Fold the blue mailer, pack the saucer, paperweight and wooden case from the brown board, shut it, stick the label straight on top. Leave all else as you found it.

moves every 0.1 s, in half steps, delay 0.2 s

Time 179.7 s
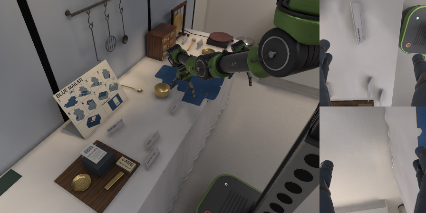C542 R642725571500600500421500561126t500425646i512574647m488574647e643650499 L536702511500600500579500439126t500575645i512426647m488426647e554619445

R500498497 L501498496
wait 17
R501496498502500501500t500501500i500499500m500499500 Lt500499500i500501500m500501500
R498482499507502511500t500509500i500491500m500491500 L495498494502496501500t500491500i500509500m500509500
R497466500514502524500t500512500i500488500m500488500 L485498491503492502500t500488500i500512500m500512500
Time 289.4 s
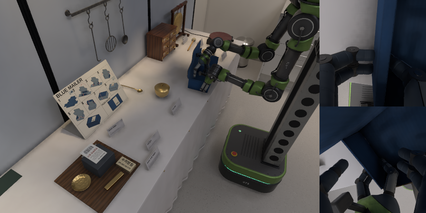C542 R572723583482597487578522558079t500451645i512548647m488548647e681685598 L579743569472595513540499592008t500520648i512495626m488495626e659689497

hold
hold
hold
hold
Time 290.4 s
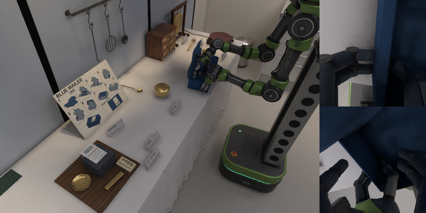C542 R573724583482597486578522558079t500451645i512548647m488548647e682686598 L579743569472595513540499592008t500520648i512495626m488495626e659689497

Lt500478493
Lt500478492
hold
Lt500483493i500506496m500505497
Lm500506497
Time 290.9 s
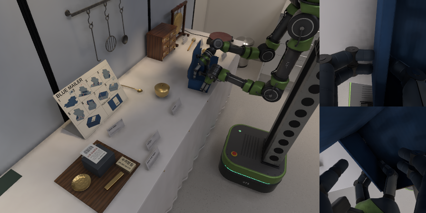C542 R573724584482597486578522558079t500451645i512548647m488548647e682686598 L579743569472595513540499592005t500516647i512494626m488494626e659689497

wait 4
R504506505
R504514511
R504524511
R504526508
R505528506500498500500
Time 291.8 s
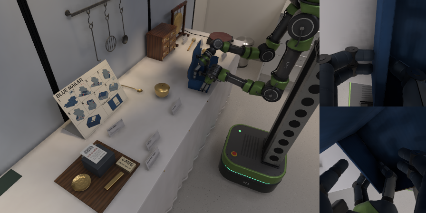C542 R573726585482597486578523558079t500451645i512548647m488548647e682686598 L579743569472595513540499592005t500516647i512494626m488494626e659689497

R508528506
R509530505
R511536506
R511542506t500503501
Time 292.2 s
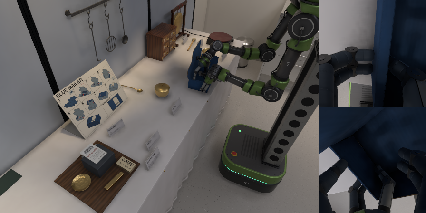C542 R573729586481597486577524559081t500449645i512548647m488548647e683686598 L579743569472595513540499592005t500516647i512494626m488494626e659689497

R511544506t500505501
R510542503t500508502
Rt500510503
Rt500513503
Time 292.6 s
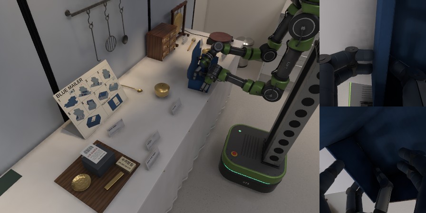C542 R574731586477596483576528558087t500444644i512548647m488548647e686686598 L579743569472595513540499592005t500516647i512494626m488494626e659689497

Rt500515503
Rt500517503
Rt500518503
R507540501t500519503
R509550502t500520502
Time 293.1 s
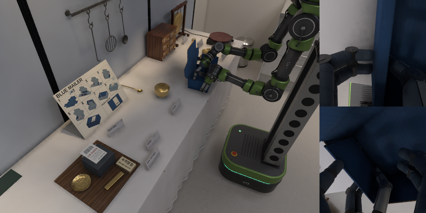C542 R574731586476595482576530558086t500444644i512548647m488548647e686687598 L579743569472595513540499592005t500516647i512494626m488494626e659689497

R512558504t500521502
R514566505t500522502
R514568505t500524502
Rt500526502
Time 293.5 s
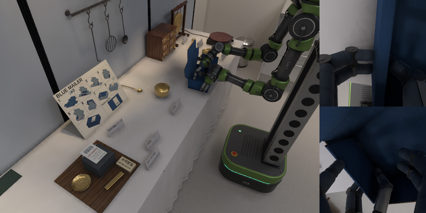C542 R574731586475595482575531558086t500445645i512548647m488548647e687687599 L579743569471595513540500592005t500516647i512494626m488494626e659689497

R512564504512502479500t500528502
Rt500530501
Rt500532501
Rt500534501
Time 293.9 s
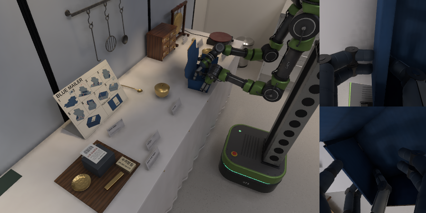C542 R574732587472594480574534558088t500442645i512548647m488548647e688687599 L579744569471595513540500592005t500516647i512494626m488495626e659689497

hold
Rt500535500
hold
Rt500536499
Rt500536499
R512562501t500536499 Lt500491497i500503498m500503499
R512562501t500536499 L500498500t500499500i500501500m500501500
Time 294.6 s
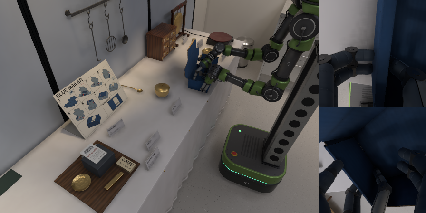C542 R574732587471594480574535558087t500443644i512548647m488548647e688687599 L579744569471595513540500592005t500516647i512495626m488495626e659689497

R512562501t500536498 L500496500t500501500i500498500m500498500
R511562499t500536498 L500496500t500502500i500497500m500497500
L499496502t500503501i500496500m500496500
L496498502t500516502i500487502m500487502
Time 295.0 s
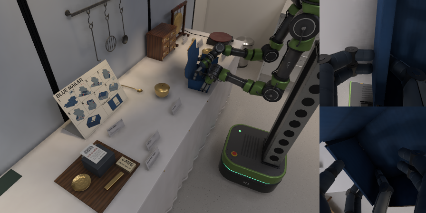C542 R574732586471594481574535557085t500445644i512548647m488548647e688687599 L580743568471595512540500592009t500519648i512493626m488493626e659689497

L494492501t500538500i500472513m500472513
L496478499t500537498i500469518m500469518
Rt500534499 L495458496t500524496i500477514m500476514
L494438495t500508497i500488506
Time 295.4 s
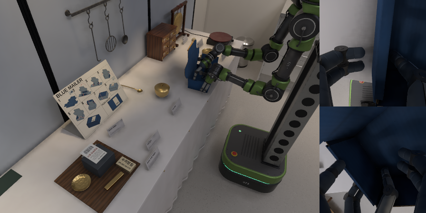C542 R574731586471594481575534557084t500446644i512548647m488548647e688687598 L580742568471595512540500592052t500544650i512475635m488475635e659689497

Rt500533499 L493428489501498496500t500500498i500492503m500492503
L491428485503494492500t500497499
L493442479506482482500t500495499m500496501
Rt500533500 L494460478512468471500t500495500
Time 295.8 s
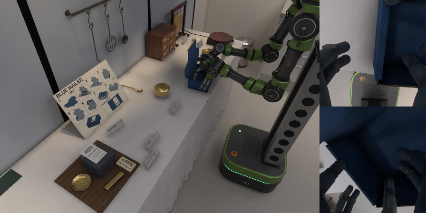C542 R574731586471594481575534557084t500446644i512548647m488548647e688687598 L579731567472595513539499592085t500557646i512455646m488455646e659689497

Rt500532500 L497474475517458462500t500494500i500499500
L496482472517452458500t500495500
L496490472518456461500
L497500475513462467500
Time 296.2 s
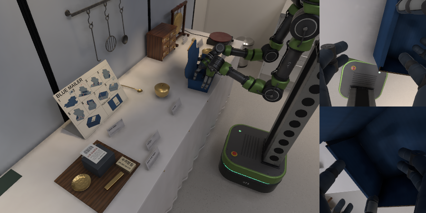C542 R574732586471594481575534557085t500446644i512548647m488548647e688687598 L579724563485597516521487597081t500551646i512453646m488453646e658689497

L496514482510474477500
L496526492
Rt500532500 L497534498502494494500
L497536498
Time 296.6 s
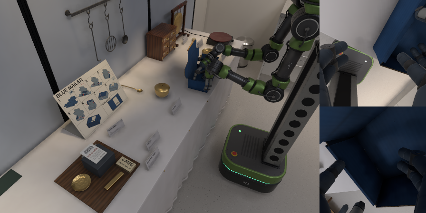C542 R574732586471594481575534557085t500446644i512548647m488548647e688687598 L580724559498597522498478597079t500549645i512453646m488453646e659689497

L496536495
L496536492
L496534492
L496536492
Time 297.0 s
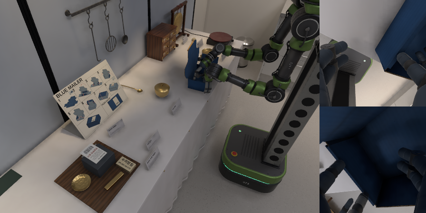C542 R574732586471594481575534557085t500446644i512548647m488548647e688687598 L580729558499597523496477597080t500549645i512453646m488453646e660689496

L496536495
Lt500495501
L497532498t500492502
L497530500t500490502
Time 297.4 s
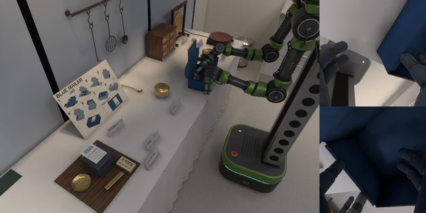C542 R574732586471594482575534557085t500445644i512548647m488548647e688687598 L580731557498596527496473596085t500555644i512453646m488453646e661689496

Lt500489502
Lt500487503
R512560501t500522501i500496499m500496499 Lt500486503
R512548501t500519493i500488489m500488489 L497528500t500485503
R512528501t500517494i500488488m500488488 L497528500t500485502
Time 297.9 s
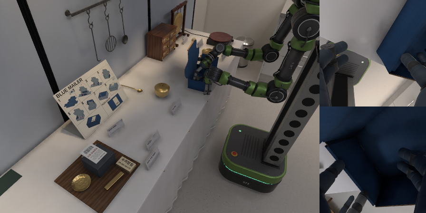C542 R574732586471594481575534557085t500445644i512548647m488548647e688687598 L580731557498596528497472596085t500555644i512453646m488453646e661689496

R508492499t500519495i500495493m500495493 Lt500484502
R508454499t500522496i500497494m500497494 Lt500484502
R509432505t500520495 Lt500483502
R505422509t500510495i500499499m500499499 Lt500483502
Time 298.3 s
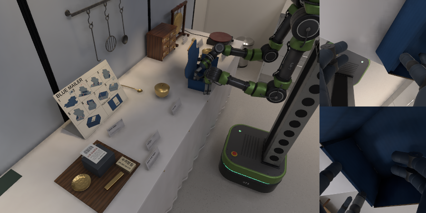C542 R575732587476596483576529557074t500445638i512535636m488535636e687687598 L580730557498596529497471596083t500553645i512453646m488453646e661689496

R515438527506496499500t500506499i500497499m500497499 Lt500483502
R527460546509492505500t500502497i500499499m500500499 Lt500483501
R543478571513486510500t500503499i500497499m500497499 Lt500483501
R554486590514482511500t500507497i500495498m500495498 Lt500483501
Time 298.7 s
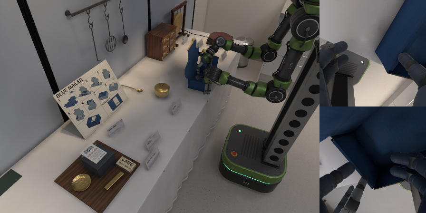C542 R578720589480597487577524559049t500466633i512533633m488532633e686687599 L580730558498596529497471596081t500551646i512453646m488453646e661689496

R563490602516482512500t500499499i500501500m500501500 Lt500483501
R565490606516482512500
R566490607517482513500 Lt500483501
R566490607517482513500 Lt500483501
